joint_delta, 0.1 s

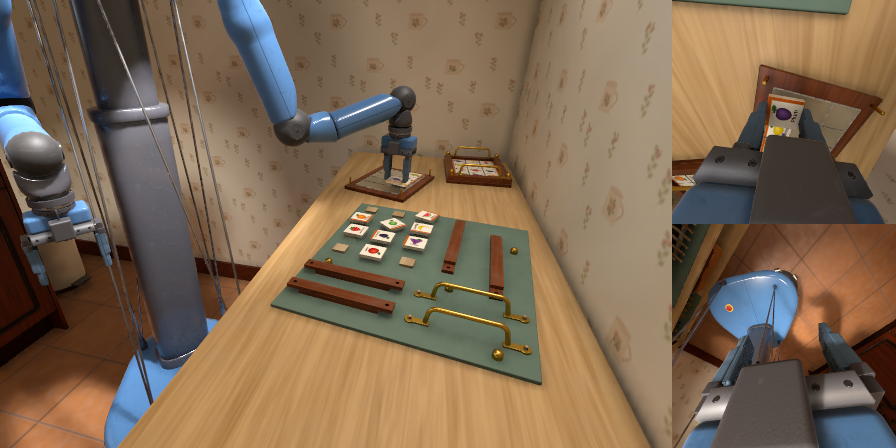R joints -4 -47 136 0 -90 4, 159 -210 836, 0 0 -100, 0 -100 0, 94. L joints 70 13 94 1 -107 -139, 228 620 860, 1 0 -100, -93 -36 -1, 47. Torso joints 711. Base. Camera 945 -206 1233, -69 57 -44, 63 77 0

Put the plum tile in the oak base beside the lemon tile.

R502500500500500498500 L507498480496525452497 B500500500
